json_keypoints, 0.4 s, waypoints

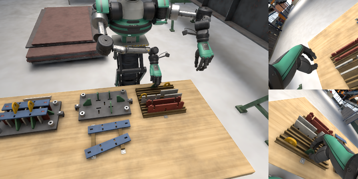R 384 122 62, 4 -1 -100, 100 1 4, 16, tips 15 31 125, 24 62 126, 6 62 126, -10 40 66, -22 39 59. L 531 290 286, 0 1 -100, -100 -1 0, 15, tips 15 -32 124, 23 -62 125, 6 -62 125, -10 -40 66, -22 -39 60. Base. Camera 1193 -227 794, -71 17 -68, 19 98 4
{"right": {"points": [378.5, 122.5, 181.7, 365.6, 121.6, 61.0, 401.7, 122.0, 62.6], "thumb": [14.5, 30.8, 124.6], "index": [24.2, 62.0, 125.6], "middle": [6.4, 62.1, 125.7], "ring": [-9.7, 40.0, 65.8], "little": [-21.6, 39.5, 59.3]}, "left": {"points": [531.5, 289.8, 405.8, 513.4, 290.3, 285.9, 548.9, 290.7, 285.8], "thumb": [14.7, -31.6, 124.0], "index": [23.3, -62.0, 125.4], "middle": [6.1, -62.2, 125.2], "ring": [-10.0, -40.4, 65.9], "little": [-21.5, -38.6, 59.8]}, "base": [0.0, 0.0, 0.000]}

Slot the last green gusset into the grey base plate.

{"right": {"points": [378.4, 121.7, 180.3, 372.3, 120.7, 59.9, 394.9, 121.3, 60.9], "thumb": [14.6, 37.9, 124.7], "index": [23.3, 54.8, 125.8], "middle": [6.4, 54.8, 125.8], "ring": [-9.7, 39.9, 65.8], "little": [-21.6, 39.5, 59.0]}, "left": {"points": [531.2, 289.0, 405.9, 513.4, 289.5, 285.9, 548.4, 289.8, 285.9], "thumb": [14.8, -32.2, 124.1], "index": [23.3, -61.4, 125.4], "little": [-21.3, -38.6, 59.8]}, "base": [-0.2, 0.3, 0.000]}
